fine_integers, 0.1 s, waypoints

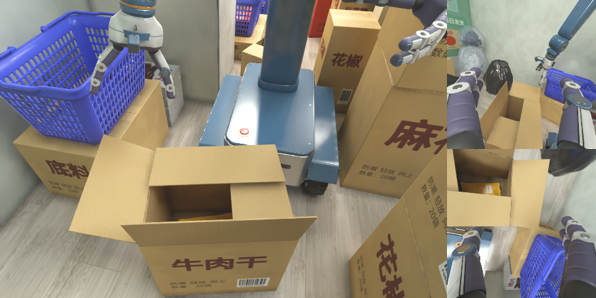R 534 -291 630, 18 -19 -96, 39 -89 25, 126, tips 0 -75 146, 12 74 147, -12 74 147. L 520 115 796, 42 -91 -6, -90 -42 13, 126, tips 0 75 145, 12 -74 147, -12 -74 147. Camera 966 -12 957, -67 -14 -72, -21 98 1
53435,-29051,62959,28438,6100,2081,12610,0,-7490,14558,1151,7365,14673,-1151,7366,14673,51998,11492,79644,16121,-8888,13893,12610,0,7514,14544,1151,-7409,14653,-1152,-7409,14653

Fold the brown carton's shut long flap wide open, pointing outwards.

56813,-25756,60760,28208,3104,2409,12610,0,-7487,14559,1152,7360,14675,-1152,7360,14675,51967,11460,79668,16126,-8900,13900,12610,0,7514,14544,1151,-7409,14653,-1152,-7409,14653
